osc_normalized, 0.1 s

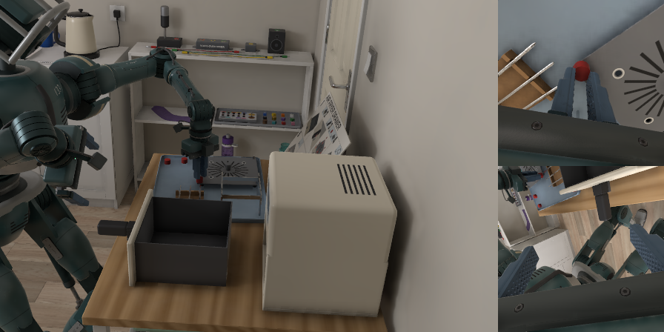R 409 -171 1079, -14 70 -70, 27 -65 -71, 110. L 366 365 830, 0 1 -100, 36 93 1, 15. Base. Camera 1090 -911 1587, -36 82 -44, 90 43 5

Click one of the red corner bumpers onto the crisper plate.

[0.000, 0.000, 0.000, 0.000, 0.000, 0.000, -1.00, 0.000, 0.000, 0.000, 0.000, 0.000, 0.000, 0.79, 0.000, 0.000, 0.000]
